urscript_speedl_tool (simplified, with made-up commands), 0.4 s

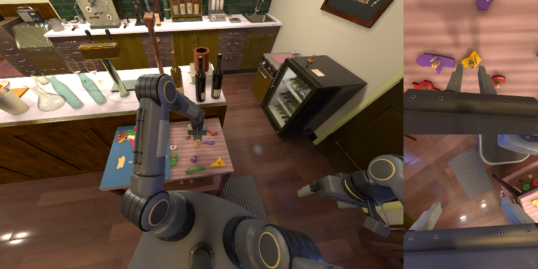R 390 479 88, 0 100 0, -96 0 28, 110. L -26 717 485, 0 100 0, -100 0 2, 27. Base. Camera 766, 0 81 59, 100 0 0

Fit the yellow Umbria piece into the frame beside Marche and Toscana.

right: speedl(in_tool([0.000, 0.000, 0.000, 0.00, 0.00, 0.00]), a=5)
right: rq_move(0)
left: speedl(in_tool([-0.001, 0.002, 0.008, 0.00, 0.00, 0.00]), a=5)
left: rq_move(192)
set_base([0.000, 0.000, 0.000])
